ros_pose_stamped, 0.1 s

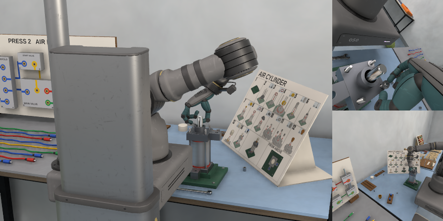R 324 -65 955, 0 0 -100, -41 91 0, 11, tips 14 23 90, 14 56 91, 5 37 62. Base. Camera -1058 -487 1414, 90 34 -27, 35 -94 -2
pose: {position: {x: 0.3238, y: -0.0654, z: 0.9554}, orientation: {x: 0.210, y: -0.978, z: -0.002, w: 0.000}}
gripper: {position: 0.0111}
thumb: {thumb_x: 0.0142, thumb_y: 0.0227, thumb_z: 0.0902}
index: {index_x: 0.0143, index_y: 0.0564, index_z: 0.0912}
middle: {middle_x: 0.0051, middle_y: 0.0365, middle_z: 0.0621}
base: {forward: 0.0000, left: 0.0000, turn_left: 0.000}

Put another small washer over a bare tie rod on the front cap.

pose: {position: {x: 0.3227, y: -0.0632, z: 0.9597}, orientation: {x: 0.210, y: -0.978, z: -0.002, w: 0.000}}
gripper: {position: 0.0113}
thumb: {thumb_x: 0.0143, thumb_y: 0.0227, thumb_z: 0.0902}
index: {index_x: 0.0142, index_y: 0.0558, index_z: 0.0910}
middle: {middle_x: 0.0047, middle_y: 0.0366, middle_z: 0.0621}
